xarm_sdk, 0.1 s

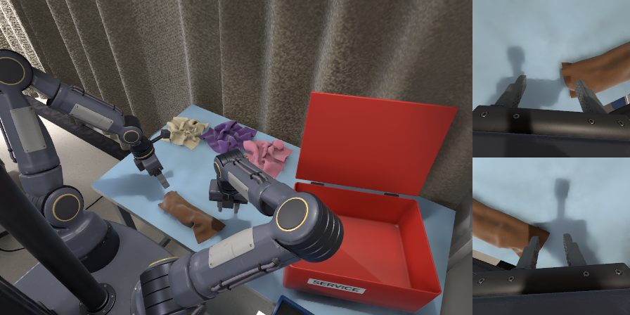R 374 -138 86, 5 9 -99, 48 -88 -6, 38. L 364 136 70, 13 -21 -97, -46 -88 12, 78. Base. Camera -66 -451 868, 59 38 -72, 54 -84 0
right.set_servo_cartesian([373.6, -137.7, 86.3, -176.8, -5.1, 28.1])
right.set_gripper_position(293)
left.set_servo_cartesian([363.9, 135.9, 70.3, 172.7, -12.3, -26.1])
left.set_gripper_position(600)
base.move(0.0, 0.0, 0.0)

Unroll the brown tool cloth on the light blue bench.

right.set_servo_cartesian([378.9, -134.5, 86.8, -177.4, -3.5, 20.3])
right.set_gripper_position(239)
left.set_servo_cartesian([367.7, 123.2, 64.8, 174.4, -8.3, -18.1])
left.set_gripper_position(588)
base.move(0.1, 0.0, 0.0)
